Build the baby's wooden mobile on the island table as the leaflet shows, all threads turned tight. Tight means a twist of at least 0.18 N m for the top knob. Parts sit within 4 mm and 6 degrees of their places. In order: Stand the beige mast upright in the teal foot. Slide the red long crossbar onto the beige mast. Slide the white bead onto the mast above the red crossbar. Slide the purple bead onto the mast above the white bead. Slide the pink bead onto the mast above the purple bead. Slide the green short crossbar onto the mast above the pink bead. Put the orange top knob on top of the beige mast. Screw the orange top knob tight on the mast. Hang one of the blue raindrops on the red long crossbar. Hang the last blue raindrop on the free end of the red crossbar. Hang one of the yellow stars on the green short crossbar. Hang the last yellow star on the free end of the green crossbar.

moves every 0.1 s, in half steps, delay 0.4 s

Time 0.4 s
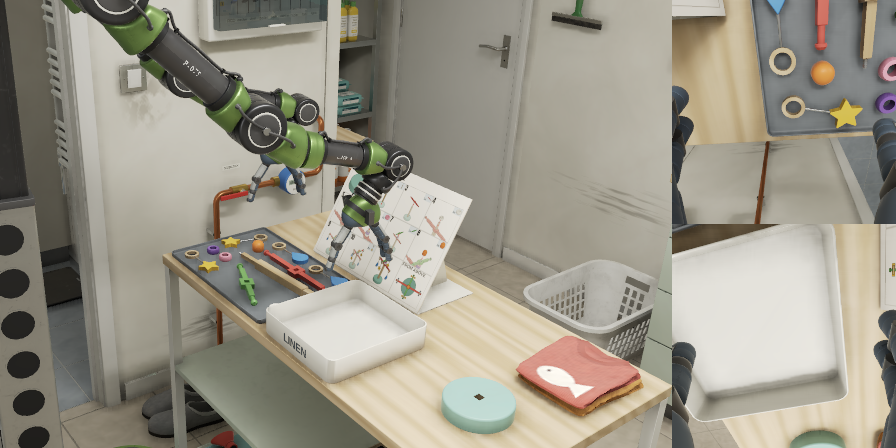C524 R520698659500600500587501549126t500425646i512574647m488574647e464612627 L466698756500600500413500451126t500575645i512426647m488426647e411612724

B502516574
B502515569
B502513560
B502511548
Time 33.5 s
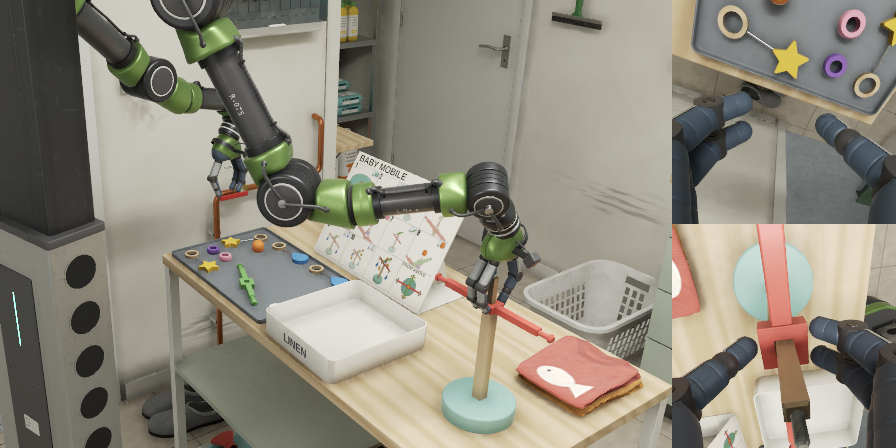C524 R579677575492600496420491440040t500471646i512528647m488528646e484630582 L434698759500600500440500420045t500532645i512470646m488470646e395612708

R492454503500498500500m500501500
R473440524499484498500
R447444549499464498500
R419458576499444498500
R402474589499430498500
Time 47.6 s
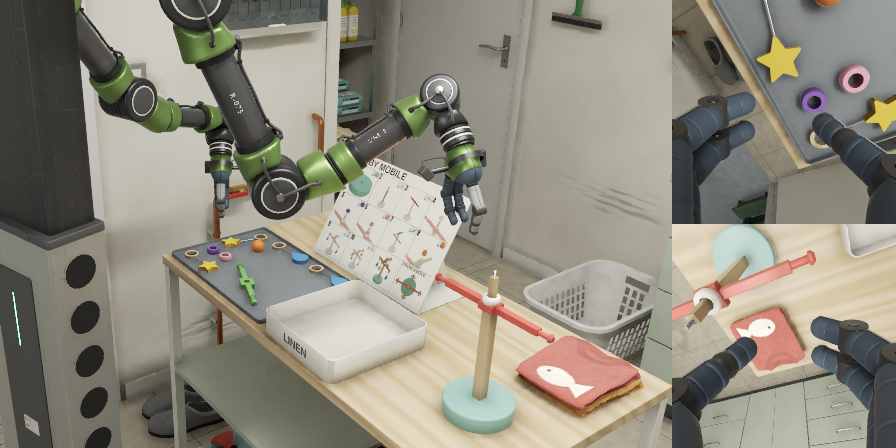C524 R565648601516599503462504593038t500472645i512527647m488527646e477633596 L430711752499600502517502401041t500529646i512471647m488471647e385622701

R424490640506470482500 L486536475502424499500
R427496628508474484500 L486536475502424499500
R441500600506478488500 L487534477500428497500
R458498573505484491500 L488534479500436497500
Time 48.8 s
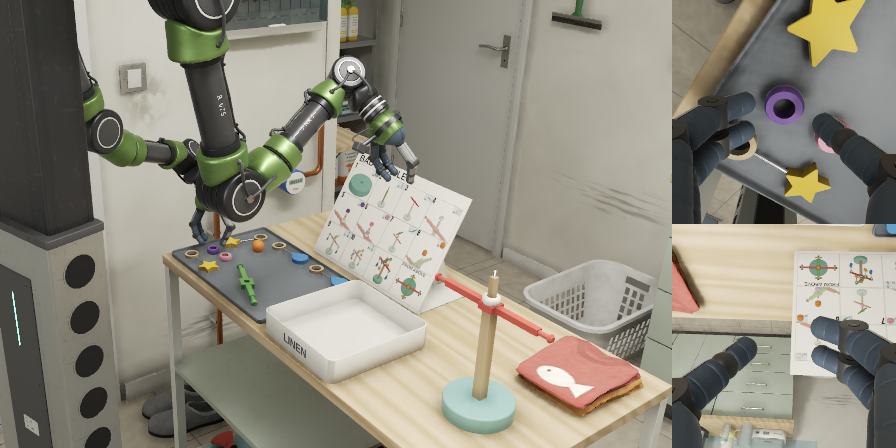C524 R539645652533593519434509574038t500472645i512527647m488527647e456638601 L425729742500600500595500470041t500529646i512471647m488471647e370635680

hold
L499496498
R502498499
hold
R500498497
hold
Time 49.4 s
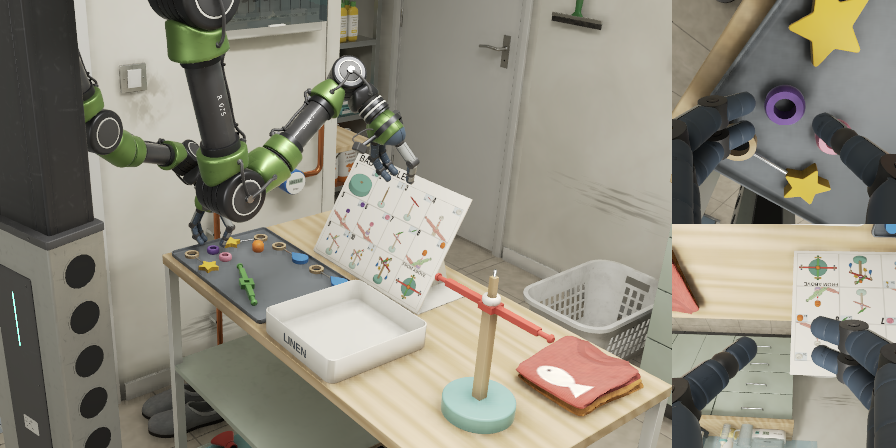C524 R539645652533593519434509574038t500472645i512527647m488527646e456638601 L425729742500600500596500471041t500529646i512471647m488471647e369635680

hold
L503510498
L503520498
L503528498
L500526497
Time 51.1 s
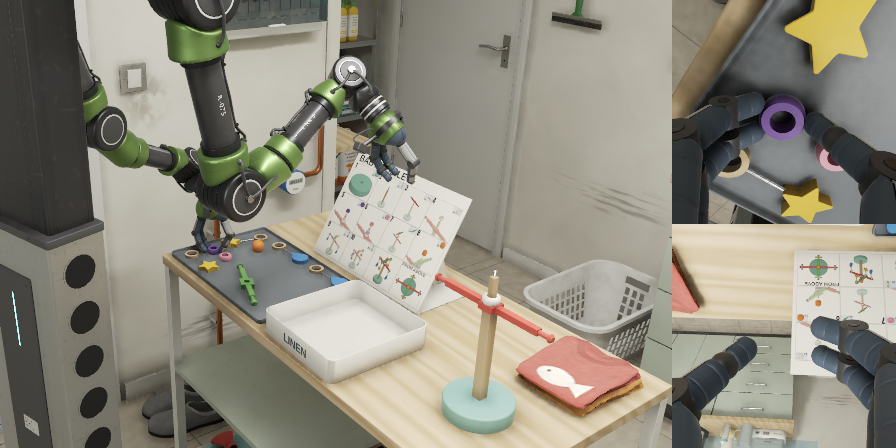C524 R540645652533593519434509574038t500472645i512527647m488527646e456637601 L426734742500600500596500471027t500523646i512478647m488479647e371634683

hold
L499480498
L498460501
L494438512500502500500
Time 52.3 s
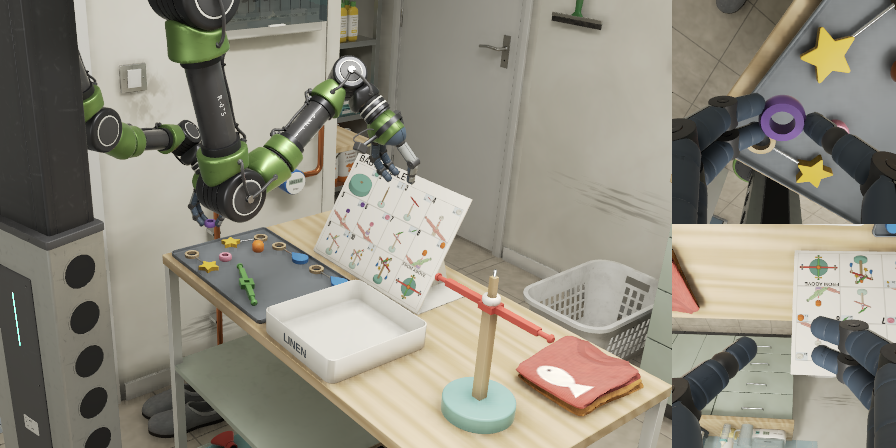C524 R540645652533593519434509574038t500472645i512527647m488527646e456637601 L422716751501600500594499467026t500522645i512478646m488479646e369634682

hold
hold
hold
hold
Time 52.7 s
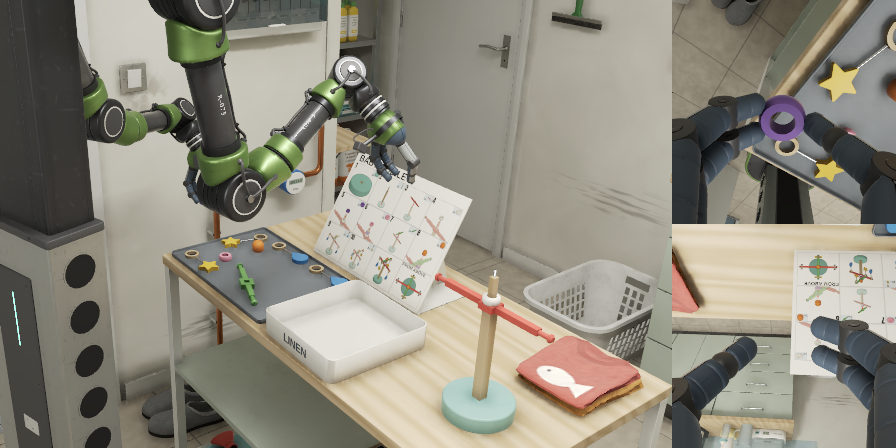C524 R540645652533593519434509574038t500472645i512527647m488527646e456637601 L418706763502600500593498464026t500522645i512478646m488479646e369631690

hold
L499498498 B500499498
B500498491
B501496482
B501494472
B501491462
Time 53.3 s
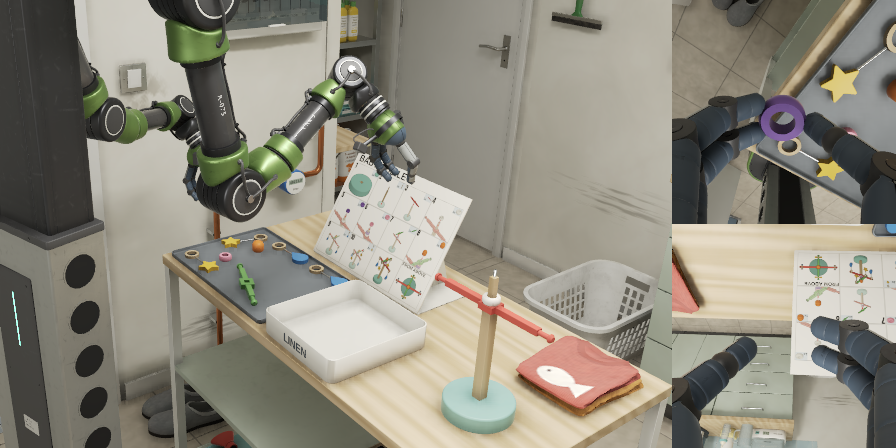C524 R540645652533593519434509574038t500472645i512527647m488527646e456637601 L418705763501600500593499463026t500522645i512478646m488479646e369631691

B501489453
B502487445
B502485438
B502484431
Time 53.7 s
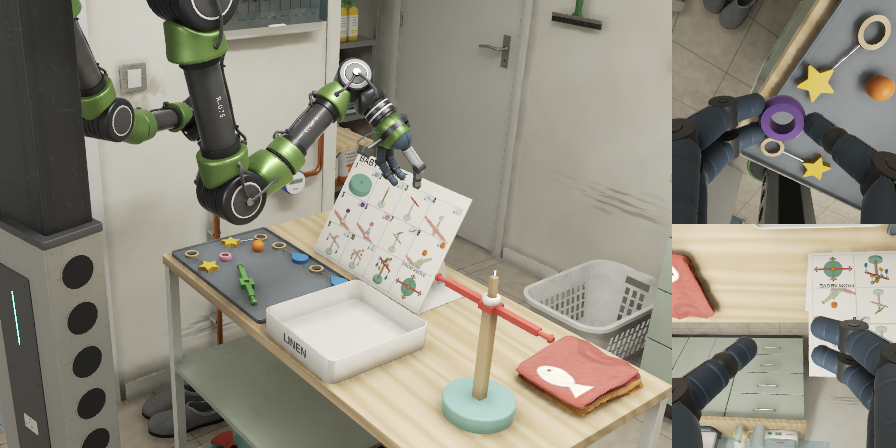C524 R543645643534592517438509578038t500472645i512527647m488527646e457637598 L428705760501600499591498458026t500522645i512478646m488479646e374631691

B501482425
B501481420
B502480417
B502481415
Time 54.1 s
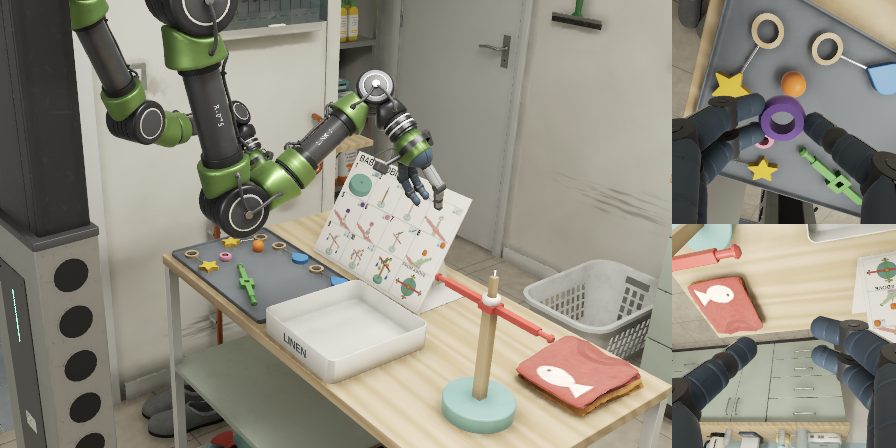C524 R553645609537593510454509588038t500472645i512527647m488527646e460637580 L462705746501600499581499442026t500522645i512478646m488479646e397631688

B502480414
B501480414
B502480415
B502481417
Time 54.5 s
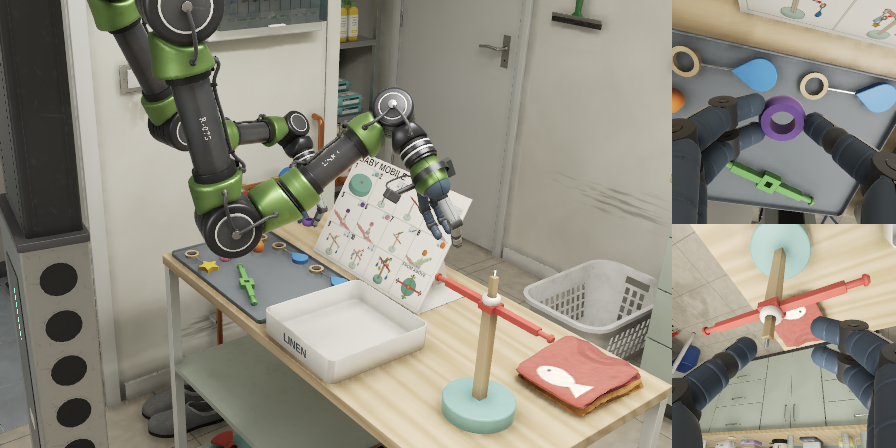C524 R556645571538593502473509596038t500472645i512527647m488527646e459638565 L494705724501600499568499427026t500522645i512478646m488479646e416631682

B502481420
B501482425
B501484431
B502486438
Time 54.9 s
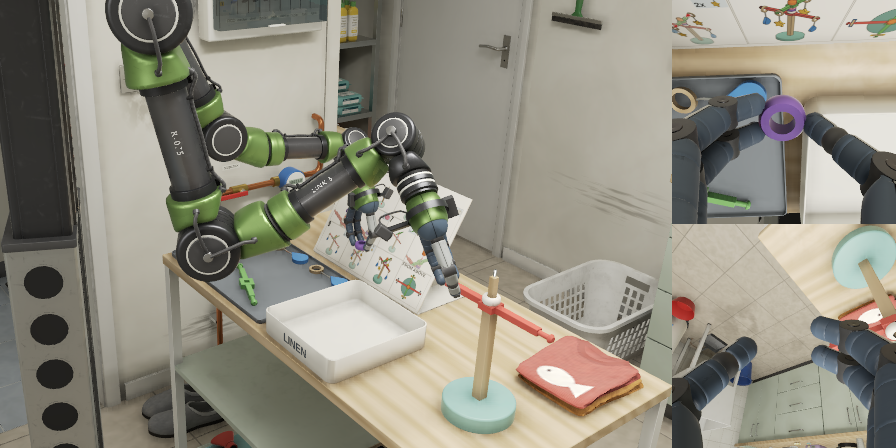C524 R549645527537593493497509600038t500472645i512527647m488527646e453638544 L527705690501600499548499412026t500522645i512478646m488479646e440631668

B502488446
R498498504 B501489454
B501491463
B501493472
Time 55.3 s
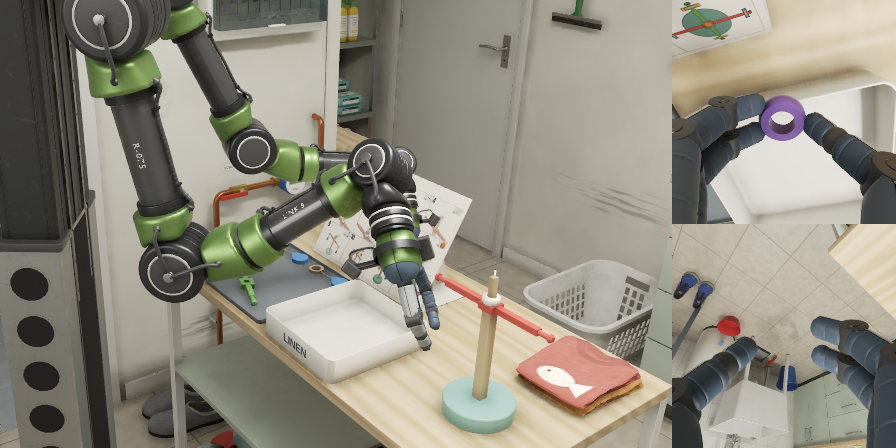C524 R533645487535593485519508598038t500472645i512527647m488527646e442638524 L549705651500600499527499404026t500522645i512478646m488479646e462631647

B501496482
B500498491
hold
hold
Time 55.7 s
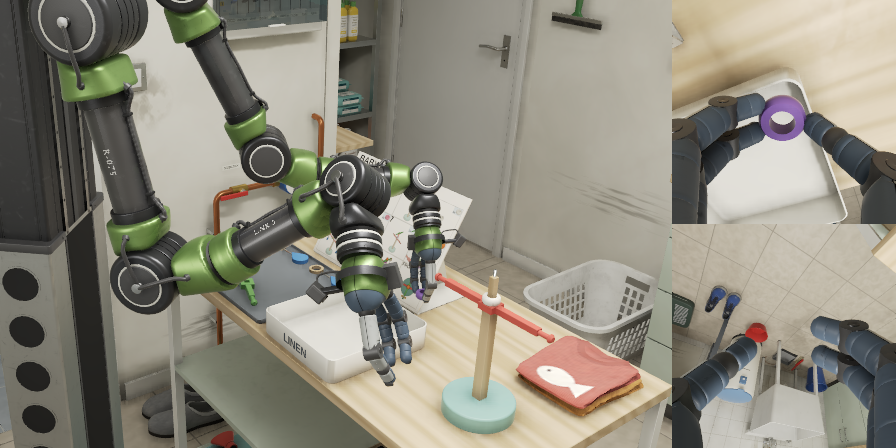C524 R523645471533593481530509595038t500472645i512527647m488527646e437638517 L556705633500600499516499401026t500522645i512478646m488479646e468631638

hold
hold
hold
L510482490500502500500
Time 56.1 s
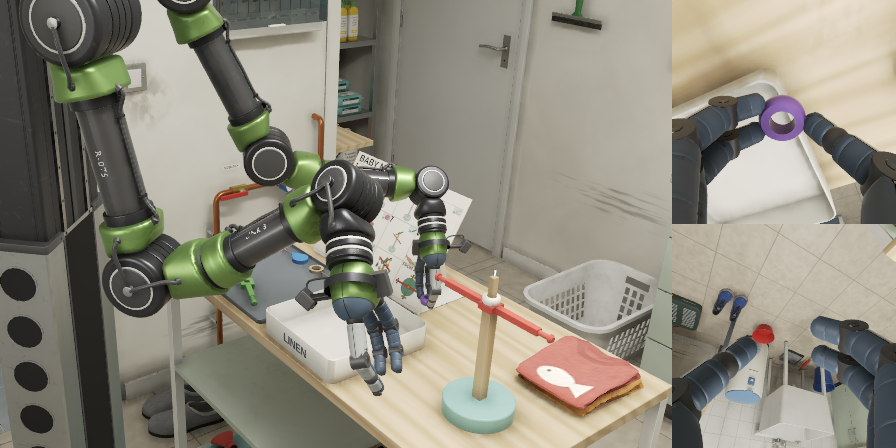C524 R521645468533593481532509594038t500472645i512527647m488527646e435637515 L557705628500600499514499401026t500522645i512478646m488479646e470631635

L521462481500504500500
L538432468500506500500
L548410455498508501500
L556392438498510501500
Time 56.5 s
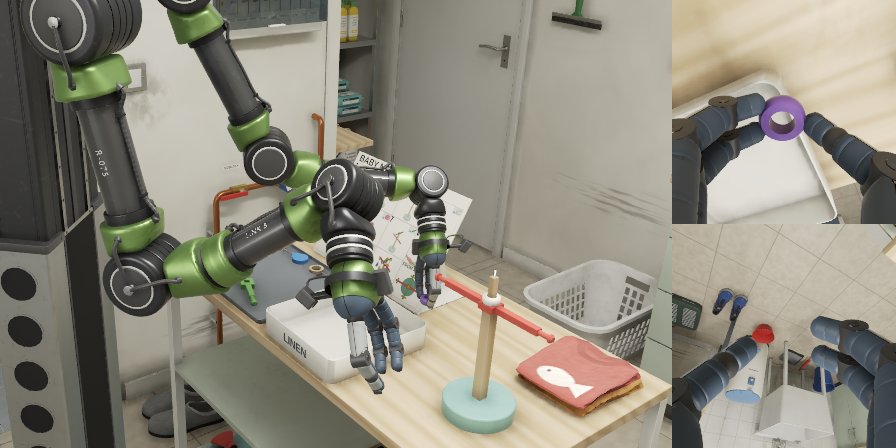C524 R521645468533593480532509594038t500472645i512527647m488527646e435637515 L557705628500600499514499401026t500522645i512478646m488479646e470631635

L556386426498512501500
L548384415500514500500
L538382409500516500500
L526382403500516500500
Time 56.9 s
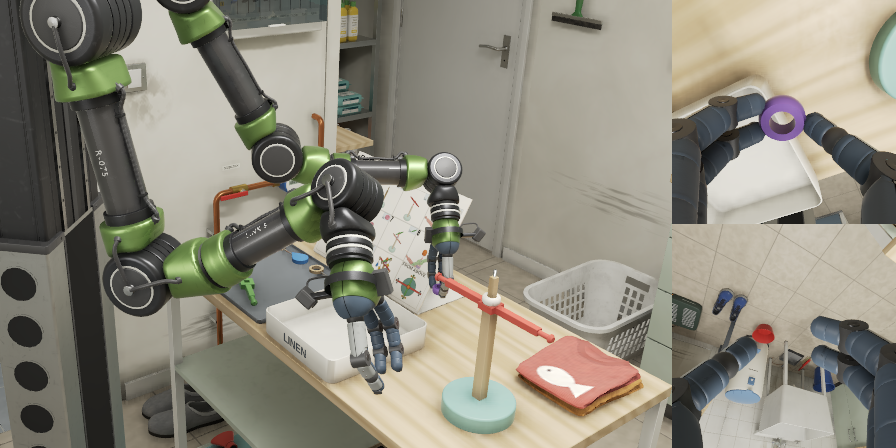C524 R521645468533593480532509594038t500472645i512527647m488527646e435637515 L564694623500600498511498401026t500522645i512478646m488479646e475629634

L518384400500516500500
L515392392502516499500
L515404386502516499500
L517430382503514498500
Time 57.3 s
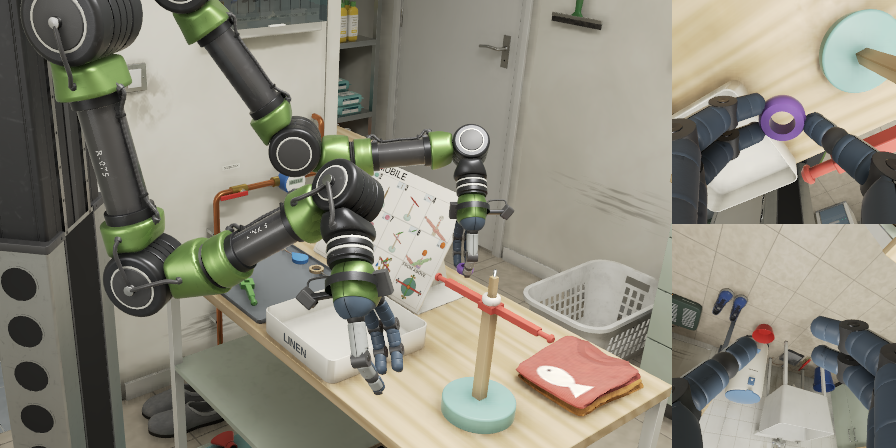C524 R521645468532593480532509594038t500472645i512527647m488527646e435637515 L572675608500600499502499400026t500522645i512478646m488479646e484624629

L518458387503512498500
L517490411503508498500
L510510439
L505514471
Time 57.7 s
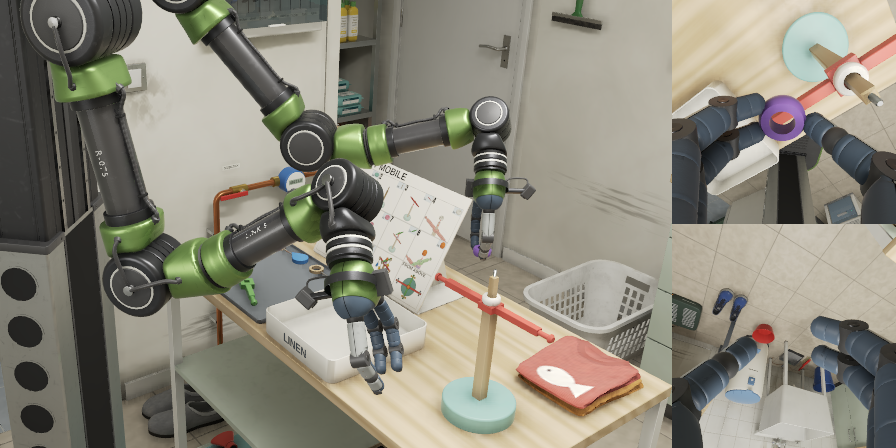C524 R521645468533593480532509594038t500472645i512527647m488527646e435638515 L575657590500600500493500400026t500522645i512478646m488479646e491618622

L500508490
hold
hold
hold
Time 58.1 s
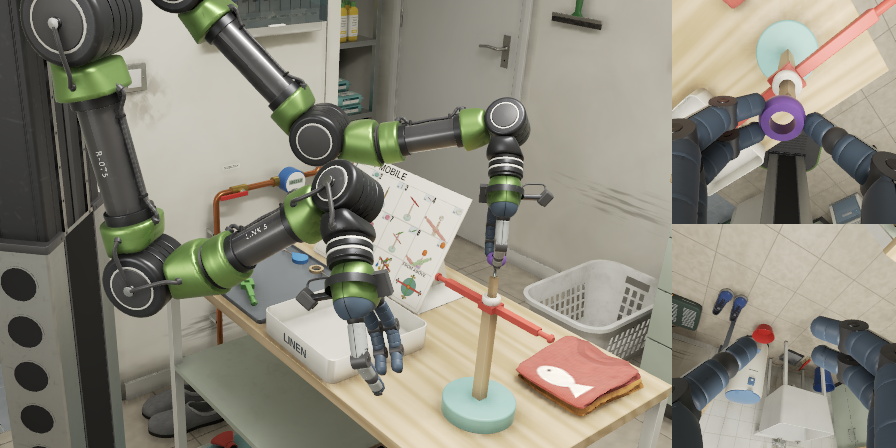C524 R521646467533593481532509594038t500472645i512527647m488527646e435638515 L578655574501600502488502401026t500522645i512478646m488479646e497612613

hold
hold
L497498502
hold
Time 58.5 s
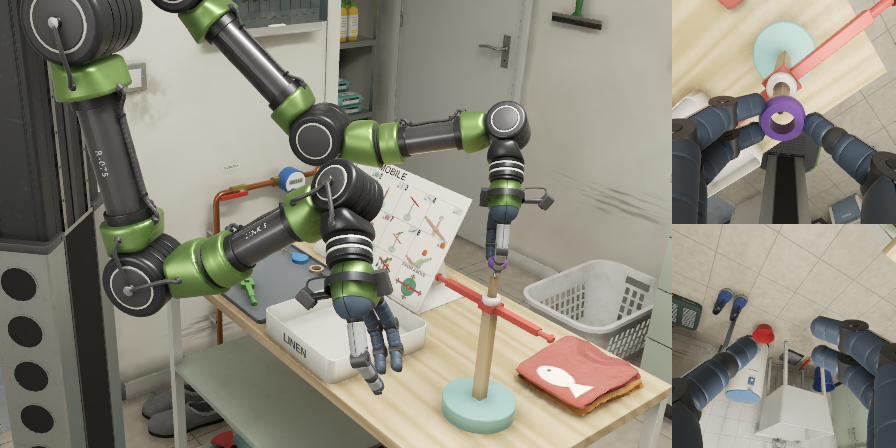C524 R521645468533593481532509594038t500472645i512527647m488527646e435638515 L579656574501600501488501401026t500522645i512478646m488479646e497612613

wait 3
L497510502502502499500
L495522504
L494532505
L495536504
L497542502
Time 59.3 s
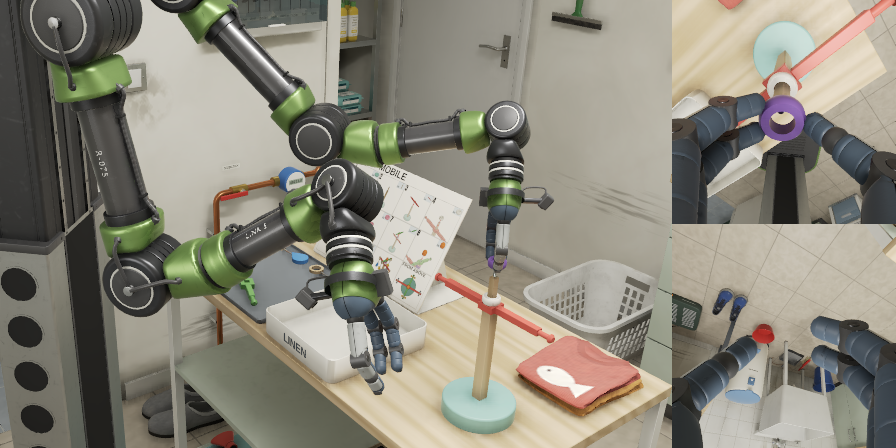C524 R521645468533593481532509594038t500472645i512527647m488527646e435638515 L578656575501600501488501401026t500522645i512478646m488479646e497612613

L497550502
L497552502
L497548502
L498532501
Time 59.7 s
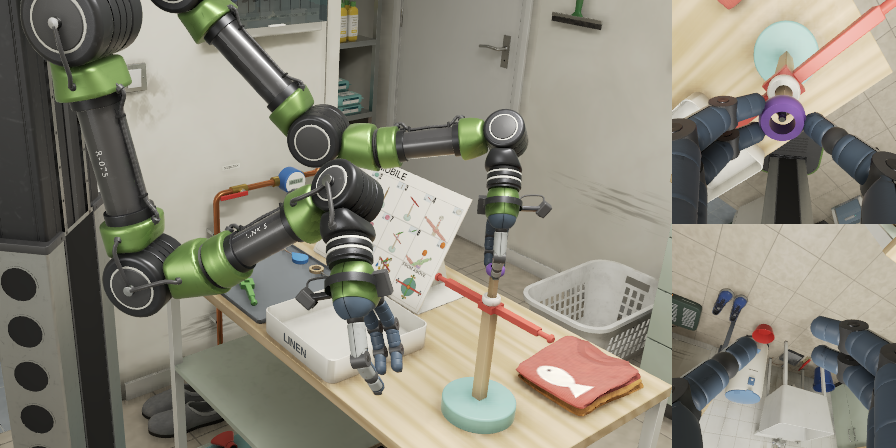C524 R521645467533593481532509594038t500472645i512527647m488527646e435638515 L578660575502600502487502401026t500522645i512478646m488479646e496613613

hold
hold
L496498501
hold
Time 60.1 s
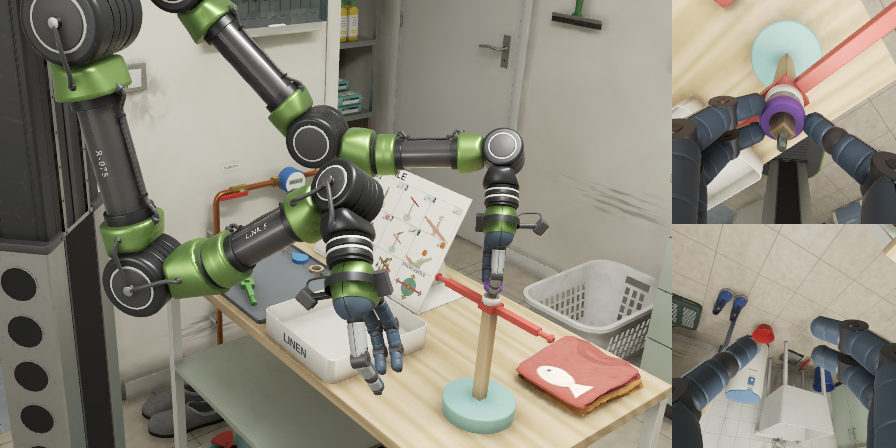C524 R521645468533593481532509594038t500472645i512527647m488527646e435638515 L578669575502600502487502401026t500522645i512478646m488479646e495613613

hold
Lt500494498i500506498m500504499
Lt500498500i500502500m500501500
Lt500501500i500499500m500499500
Lt500502500i500498500m500498500
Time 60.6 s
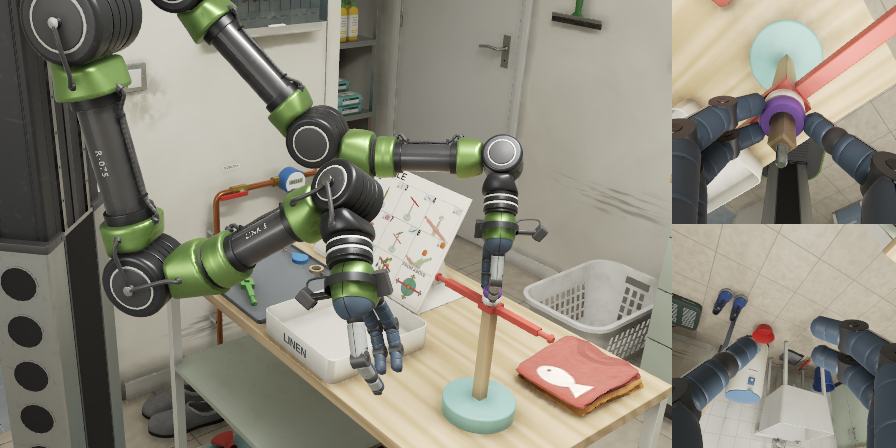C524 R521645468533593481532509594038t500472645i512527647m488527646e435638515 L578671575502600502487502401026t500522645i512478646m488479646e495613613

Lt500503500i500497500m500497500
Lt500504500i500496500m500496500
Lm500496500
Lt500503500m500497500
Lm500498500
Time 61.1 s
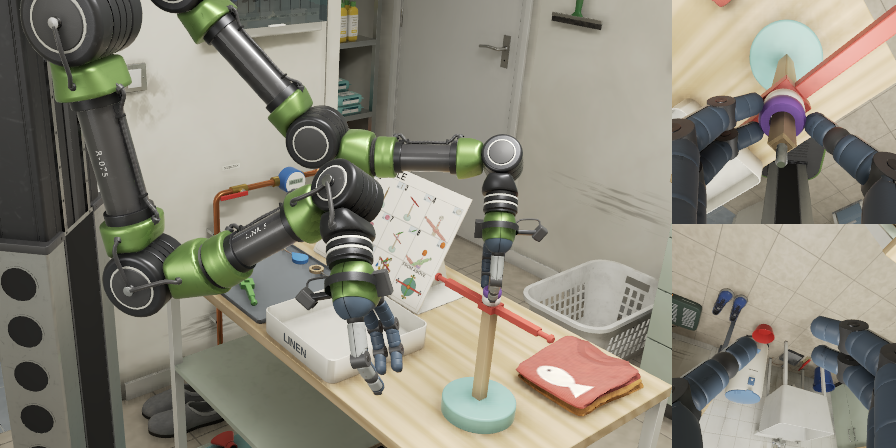C524 R521645468533593481532509594038t500472645i512527647m488527646e435638515 L578671575502600502487502401029t500524645i512477647m488478647e495613613

Li500499500
L498494501
L498476501
L494456505502502499500
L468454527505510496500
L439470555508518491500
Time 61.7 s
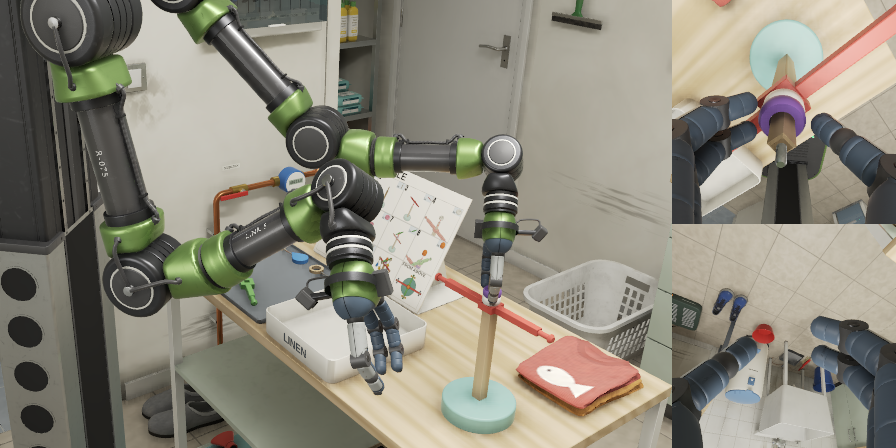C524 R521645468533593481532509594038t500472645i512527647m488527646e435638515 L578671575502600502487502401039t500528645i512473647m488473647e495613613

L411498587513526487500
L396520607516528485500
L390536619516530485500
L392544622516530485500t500501500i500499500m500499500
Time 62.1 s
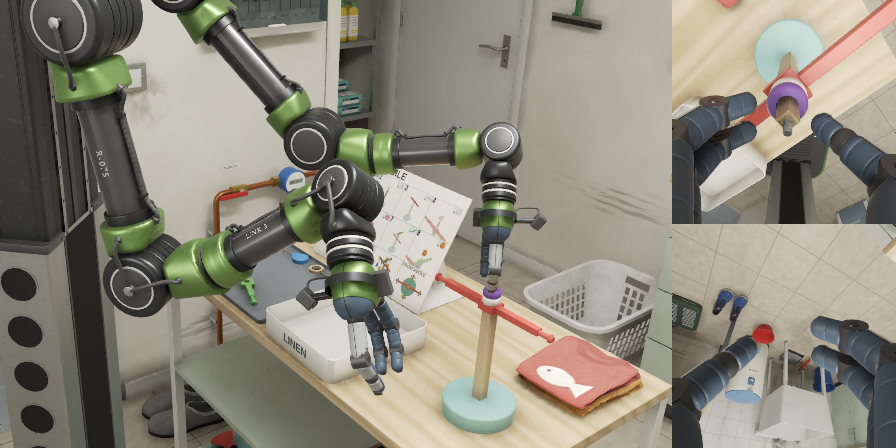C524 R521646467532593481532509594038t500472645i512527647m488527646e435637515 L576665577503600503484504401039t500529645i512472647m488473647e494614614

L395552622516530488500
L400558622516530488500
L402564622514530489500
L405566622513530490500
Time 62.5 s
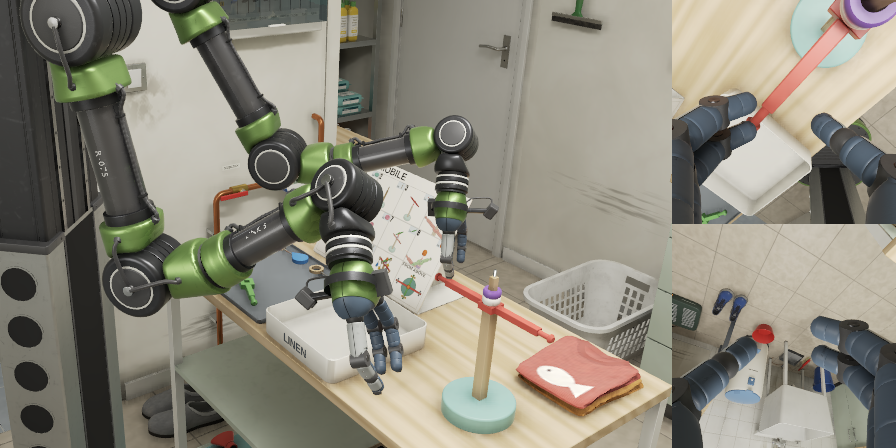C524 R521645468533593481532509594038t500472645i512527647m488527646e435638515 L557669597515598511467515407039t500529645i512472647m488473647e471631623

L408570623512532493500
L408574620513532495500
L410576619512534496500
L407576615512534499500
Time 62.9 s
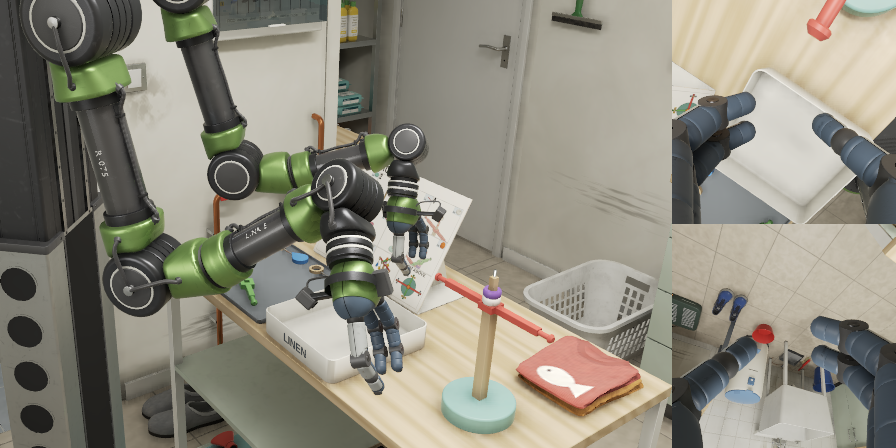C524 R521645468533593481532509594038t500472645i512527647m488527646e435637515 L543678616524596515455524414041t500529645i512472647m488472647e455636628

L405574615511536501500
L401572613511536504500
L397568611511538507500
L393564609509538511500
